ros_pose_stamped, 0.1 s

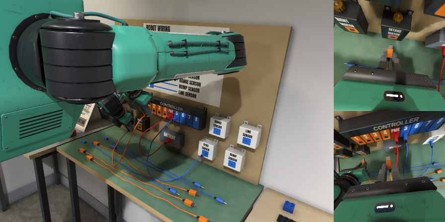R 552 40 1027, 58 0 -82, -1 -100 0, 15. L 606 197 886, 58 0 -81, 0 -100 -1, 15. Base. Camera -146 -589 1385, 75 57 -35, 62 -79 5
right_pose: {position: {x: 0.5522, y: 0.0401, z: 1.0267}, orientation: {x: 0.953, y: -0.003, z: 0.302, w: 0.001}}
right_gripper: {position: 0.0149}
left_pose: {position: {x: 0.6057, y: 0.1969, z: 0.8859}, orientation: {x: -0.952, y: 0.003, z: -0.307, w: 0.002}}
left_gripper: {position: 0.0149}
base: {forward: 0.0000, left: 0.0000, turn_left: 0.000}

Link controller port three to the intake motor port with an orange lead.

right_pose: {position: {x: 0.5626, y: 0.0393, z: 1.0226}, orientation: {x: 0.953, y: -0.003, z: 0.303, w: 0.000}}
right_gripper: {position: 0.0002}
left_pose: {position: {x: 0.6210, y: 0.1964, z: 0.8825}, orientation: {x: -0.951, y: 0.002, z: -0.308, w: 0.002}}
left_gripper: {position: 0.0000}
